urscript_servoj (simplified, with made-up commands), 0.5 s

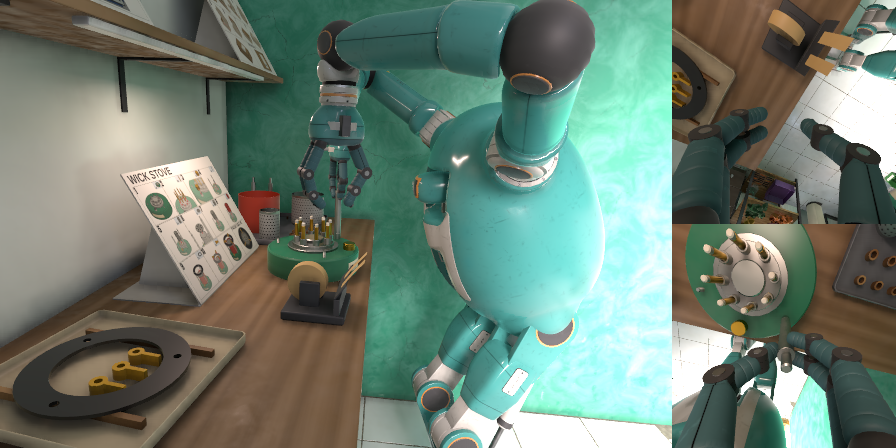R joints 143 72 -110 131 114 -68 158, 357 -153 189, 0 0 -100, 14 -99 0, 6, tips 0 -13 145, 12 11 146, -12 10 146. L joints 127 93 -88 119 -66 92 -112, 402 287 257, 1 0 -100, -96 -27 -1, 35, tips 0 27 145, 12 -25 146, -12 -25 147. Torso joints 434. Base. Camera 452 980 386, -8 -97 -24, -100 7 4
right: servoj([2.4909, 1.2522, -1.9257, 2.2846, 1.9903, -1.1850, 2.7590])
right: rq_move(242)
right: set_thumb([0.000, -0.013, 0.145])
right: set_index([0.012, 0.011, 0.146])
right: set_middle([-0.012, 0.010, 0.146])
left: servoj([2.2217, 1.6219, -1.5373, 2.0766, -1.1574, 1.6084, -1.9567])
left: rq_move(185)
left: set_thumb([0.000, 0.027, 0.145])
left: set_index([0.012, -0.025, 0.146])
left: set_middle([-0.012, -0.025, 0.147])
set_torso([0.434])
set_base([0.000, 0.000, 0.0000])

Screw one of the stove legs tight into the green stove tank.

right: servoj([2.4909, 1.2547, -1.9243, 2.2850, 1.9904, -1.1856, 2.7545])
right: rq_move(220)
right: set_thumb([0.000, -0.018, 0.145])
right: set_index([0.012, 0.016, 0.146])
right: set_middle([-0.012, 0.016, 0.146])
left: rq_move(184)
left: set_thumb([0.000, 0.026, 0.145])
left: set_middle([-0.012, -0.026, 0.147])
